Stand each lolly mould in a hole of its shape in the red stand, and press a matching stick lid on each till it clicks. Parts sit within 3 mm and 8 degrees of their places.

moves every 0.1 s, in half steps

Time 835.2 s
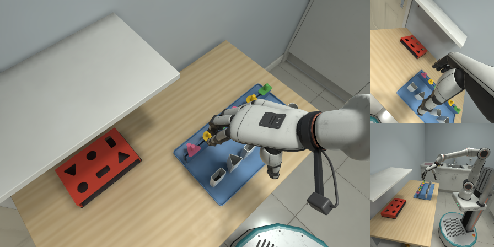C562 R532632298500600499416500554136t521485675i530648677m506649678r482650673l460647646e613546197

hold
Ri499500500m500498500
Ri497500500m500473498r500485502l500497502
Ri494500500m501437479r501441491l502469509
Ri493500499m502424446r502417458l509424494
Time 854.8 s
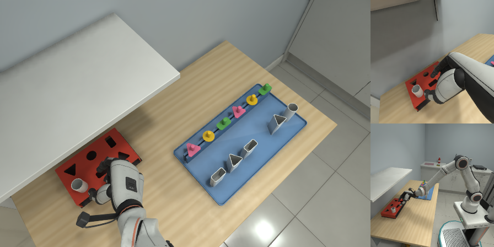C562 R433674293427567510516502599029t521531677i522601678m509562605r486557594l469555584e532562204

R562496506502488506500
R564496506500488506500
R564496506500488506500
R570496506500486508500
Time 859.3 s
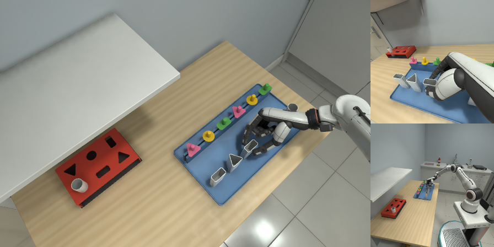C562 R553686326447570453434500575010t521542677i522586679m509562605r486557594l469555584e590592247

Rt500504500i501494500
Rt500501499i500497499
Rt500504499i500495498m500500497r500500497l501501498
Ri500496498m500500495r500500496l501501497
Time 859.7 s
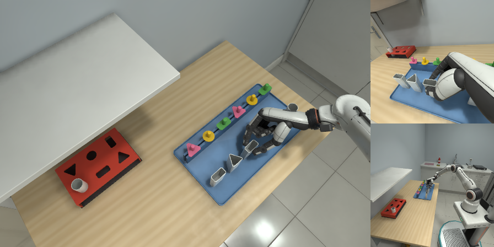C562 R553686326447571453434500575009t521542677i522584678m509562603r486557592l470556583e590592247

Rt501506499i501496499r500500496l501501496
R499496498m500500496r500500496l500501497
R499478498
R499456498i500495499m500500497r499501497l500500498
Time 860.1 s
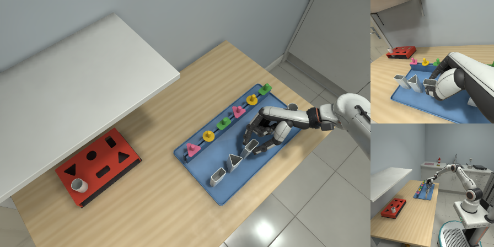C562 R553683327447571453434500575009t521543677i523584678m509562599r486558588l470557579e590591246

R499426498
R497404497500502500500
R485398490499510502500
R466408480497518503500
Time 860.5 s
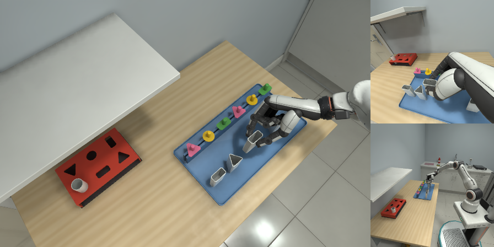C562 R551663325444570456438500578009t521543677i522584679m509562597r486558586l469557578e588581240

R449436472495526505500
R440464468494532510500
R437490467493536512500
R434500468493536512500
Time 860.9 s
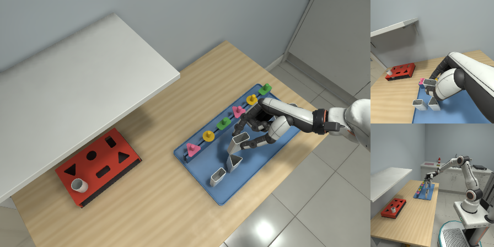C562 R537657320430564468459500591009t521543677i522584679m509562597r486558586l469557578e582566227

R432506469495536512500
R433510472497536511500
R431512475496536509500
R427512476498538509500
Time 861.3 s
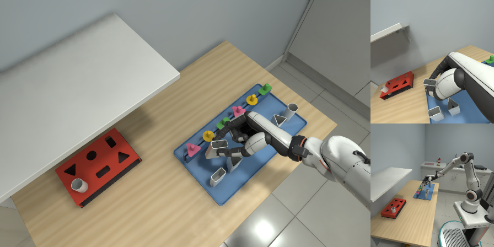C562 R521659316419557487485501599009t521543677i522584679m509562597r486558586l469557578e576558216

R422512477500538506500
R422512479501538502500
R424510485500536500500
R428508488499532498500
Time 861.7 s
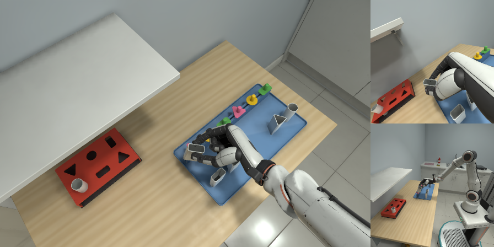C562 R505661314417555510513501599009t521543677i522584679m509562597r486558586l469557578e567553206

R434506493499528498500
R441504497499524496500
R446504500499522496500
R449502501499520496500
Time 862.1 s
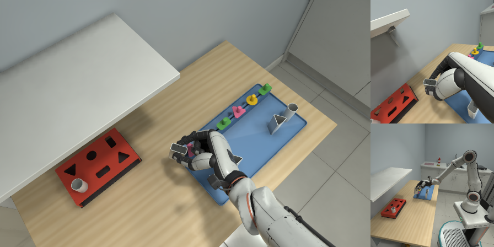C562 R493663314422558523530502595009t521543677i522584679m509562597r486558586l469557578e560552202

R449504503499518496500
R452502505499518496500
R452504505498518494500
R454502506498516494500
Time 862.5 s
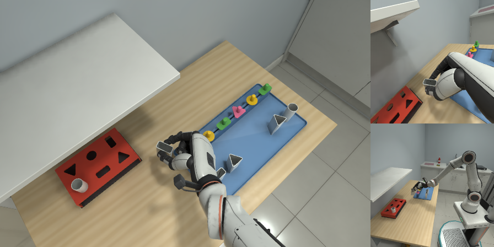C562 R482665315428561532542502591009t521543677i522584679m509562597r486558586l469557578e554553202

R454504506498516494500
R451502509499516496500
R445502511497516497500
R445504513497516495500
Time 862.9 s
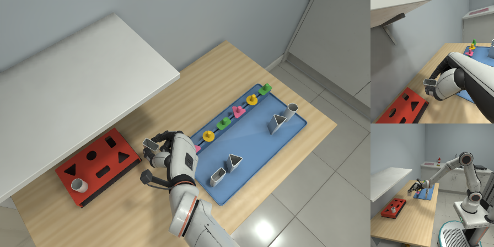C562 R471666318434564539552503585009t521543677i522584679m509562597r486558586l469557578e546556204

R443506513497518495500
R434506516497520495500
R425508520497520495500
R414508525497520495500
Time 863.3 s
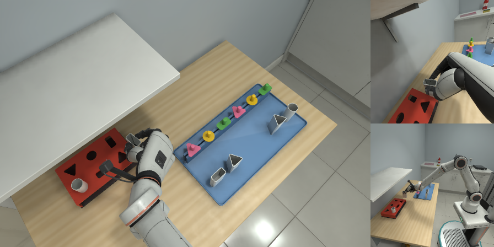C562 R456668323443568545564502577009t521543677i522584679m509562597r486558586l469557578e534562208

R406510529495520495500
R403510532495520497500
R404512534498518499500
R422508527500512500500
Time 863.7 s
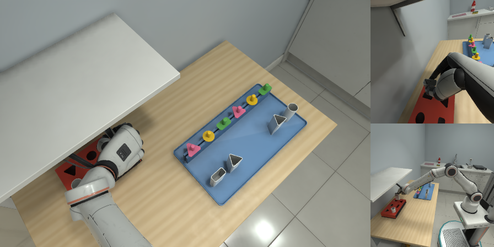C562 R435672330451572550574503568009t521543677i522584679m509562597r486558586l469557578e518578215

R447504518501508502500
R472498512
hold
R500496500
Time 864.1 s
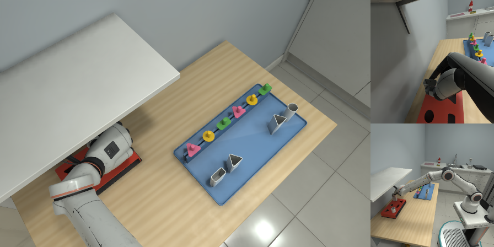C562 R430672332452571552576503565009t521543677i522584679m509562597r486558586l469557578e512586217

hold
hold
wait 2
R505496503
hold
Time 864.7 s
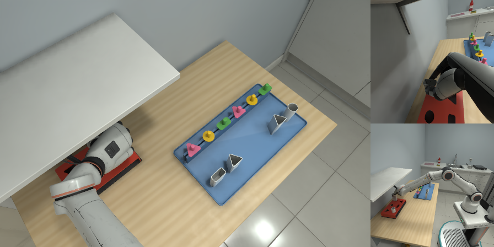C562 R430672333452571552575503566009t521543677i522584679m509562597r486558586l469557578e512585217

hold
hold
R501504498501500498500
R502510499503500497500
R502510499503500497500t500505499
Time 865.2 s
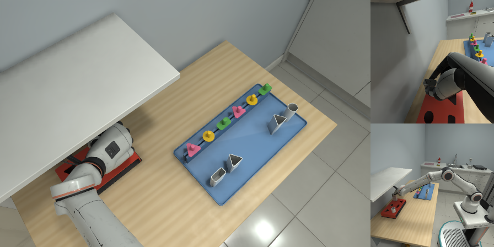C562 R430673333453571552575502566009t521543677i522584679m509562597r486558586l469557578e512586217

R502508499
R501508498
R501508498
R502508499
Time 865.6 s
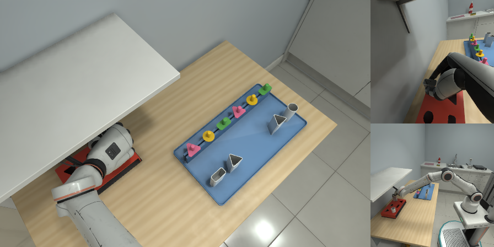C562 R430674333453571553575500566009t522543677i522584679m509562597r486558586l469557578e511587217

hold
hold
hold
R501490498499500502500
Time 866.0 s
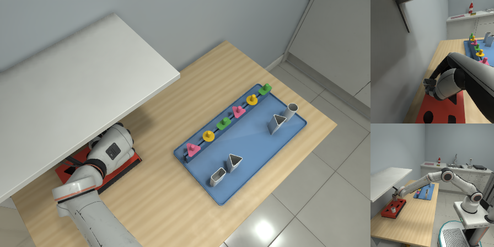C562 R430675333453571553575501566009t522543677i522584679m509562597r486558586l469557578e511587217

R501482498
R504482499499500502500
hold
hold
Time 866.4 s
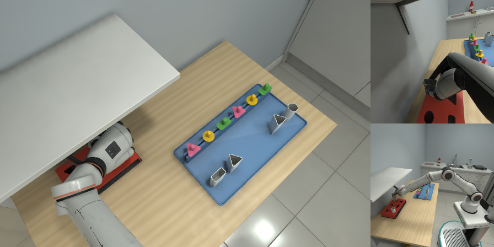C562 R430673333452571552575502566009t521543677i522584679m509562597r486558586l469557578e512586217

hold
hold
hold
R501498498
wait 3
R499504498500502500500
R499508496499504498500
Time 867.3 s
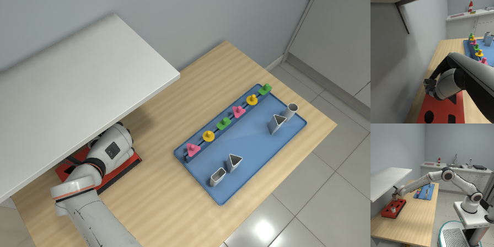C562 R430673332453571553576502565009t521543677i522584679m509562597r486558586l469557578e512586217

R499510496
R501506498
R504508499
R502508499
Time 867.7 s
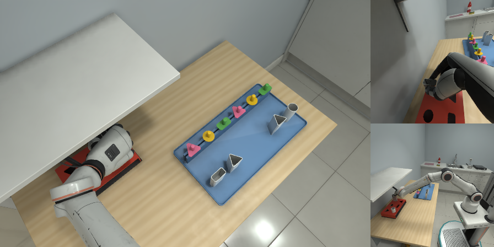C562 R430676332454571553576502564009t521543677i522584679m509562597r486558586l469557578e511587217

hold
hold
hold
hold
R502524499
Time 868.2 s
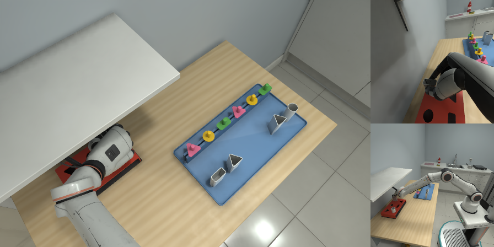C562 R430676332454571553576502564009t521543677i522584679m509562597r486558586l469557578e511588217

R502548499
R502552499
R502534499
R504516499
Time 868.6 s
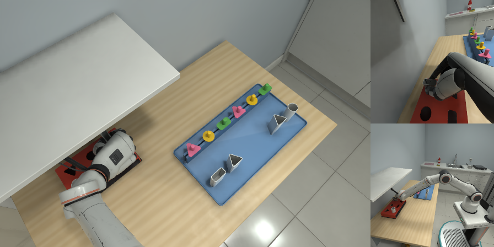C562 R430686332454571553576502564009t521543677i522584679m509562597r486558586l469557578e509592219

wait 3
Rt499502499i500498499
R501498498t499500500i500501500
Rt500499500
Rt500499500i500502500
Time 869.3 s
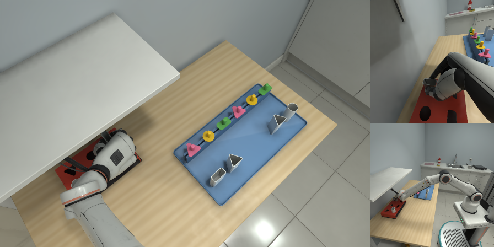C562 R430686332454571553576502564011t521541677i522585679m509562597r486558586l469557578e509593219

Rt500498500i499502500
Rt500497500i499503500
Rt500492500i499511500m500500503r500500503l500500502
Rt500488500i499515500m500499505r500498504l501499503
Rt500486500i499517500m499499505r500498504l501498504
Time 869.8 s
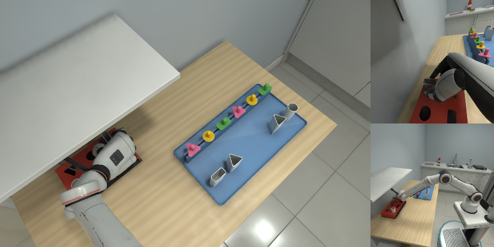C562 R430686332454571553576502564024t521533677i521596678m510562600r486557589l469556580e508593219

Rt500492500i500510500m499500503r500500503l501499503
Rt500498500m499501503r500500503l500500503
Rr500501502
Rm500500502r500500502
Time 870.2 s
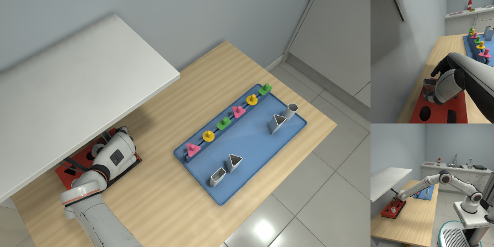C562 R430686332454571553576502564036t521526677i521606679m509562605r486557594l469555584e509593219

hold
R502496499
R502494499
R502484499
R502466499
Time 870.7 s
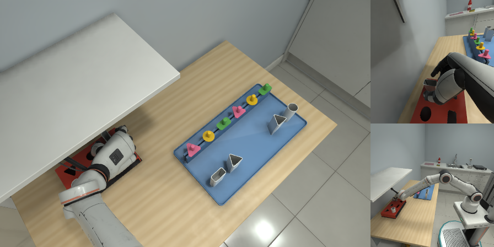C562 R430684332454571553576502564036t521526677i521606679m509562605r486557594l469555584e509592219

R515446494501498502500
R538432486501496502500
R565438479502492501500
R588462472502486501500
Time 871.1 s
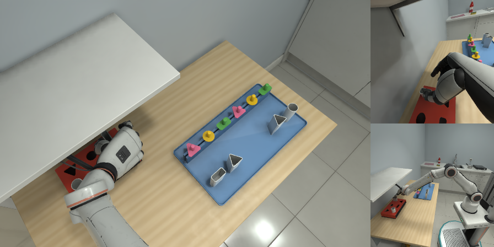C562 R439671329450570552573502568036t521526677i521606679m509562605r486557594l469555584e517579215

R598484472502482501500
R600490473503480503500
R593490475503480505500
R580494481504480507500
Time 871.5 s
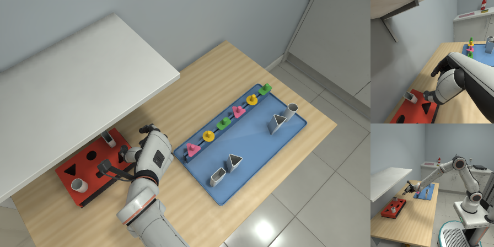C562 R459669323441566546562502578036t521526677i521606679m509562605r486557594l469555584e533564209

R565496487505480505500
R555498489505482505500
R553496490503482505500
R551496490503482505500
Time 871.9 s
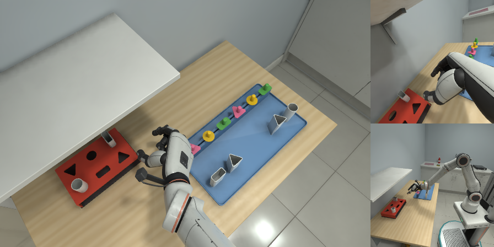C562 R471668320432562539551501586036t521527677i521606679m509562605r486557594l469555584e543558207

R548494493504482507500
R546496494504482507500
R547496496504482507500
R545498496502480506500
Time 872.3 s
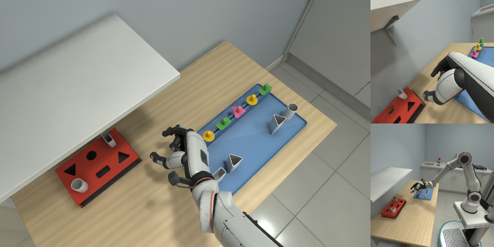C562 R480668319425558531539501592036t521527677i521606679m509562605r486557594l469555584e550556208

R545498496502480506500
R543498497504480507500
R547498498502476508500
R549498499502472506500
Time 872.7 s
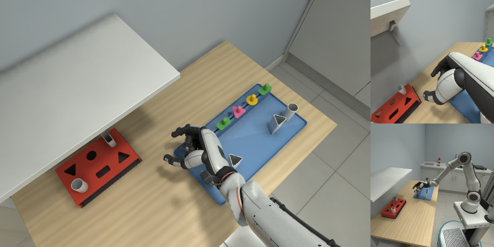C562 R490667318418554519523501597036t521527677i521606679m509562605r486557594l469555584e557556211

R556498500502470506500
R562500498501466504500
R566498501501462502500
R569496502500460500500
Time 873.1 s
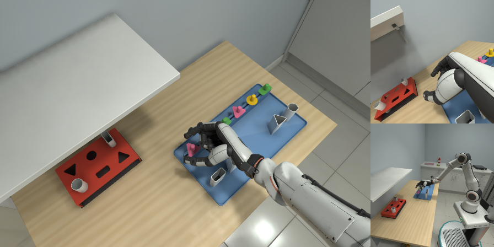C562 R503667317414552498498501600036t521527677i521606679m509562605r486557594l469555584e566559217

R568498500499460496500
R566498501500462494500
R565496501504462491500
R563494502506462490500
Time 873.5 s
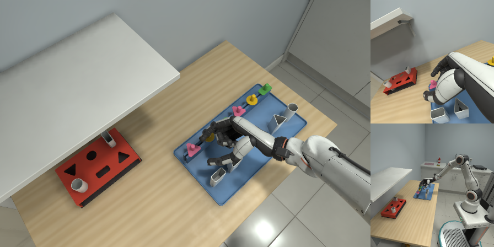C562 R517667316421556475470501595036t521527677i521606679m509562605r486557594l469555584e574564225

R563494502506462490500
R562500500504462491500
R560506500506462490500
R558518499506464492500
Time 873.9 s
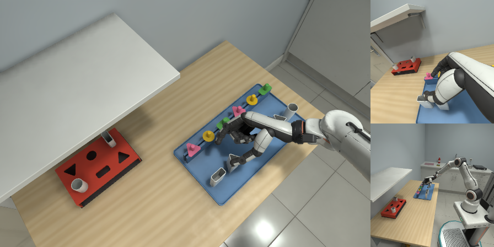C562 R532668315435563457445500584036t521527677i521606679m509562605r486557594l469555584e580571232

R553532498505466495500
R533538499502478499500
R516536500500488500500
R503520497
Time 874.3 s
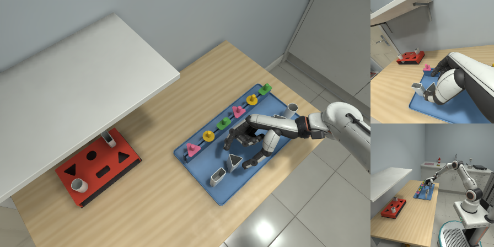C562 R539676315443564449434500575036t521527677i521606679m509562605r486557594l469555584e584581240

hold
hold
hold
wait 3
R498498499
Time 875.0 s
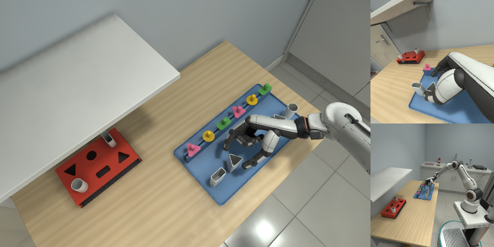C562 R539676315443564449434500575036t521527677i521606679m509562605r486557594l469555584e584581241

hold
hold
hold
R499522498t500506500i500493500
R499542498
